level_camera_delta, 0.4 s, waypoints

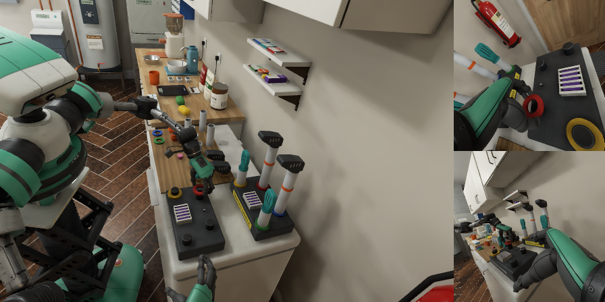R -30 679 341, -34 45 83, 72 -45 53, 96, tips 15 -12 123, 21 106 124, 4 106 125, -13 107 122, -28 104 102. L -22 739 725, -1 100 0, -76 0 65, 49, tips 15 -14 125, 24 -78 125, 6 -79 125, -10 -43 56, -22 -41 51. Base. Camera 857, 7 60 80, 99 -12 0

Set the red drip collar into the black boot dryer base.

R499499501499500500500t500500500 L500504502500500499485t501485498i498508499m500507499r499501501l500500500 B499501500
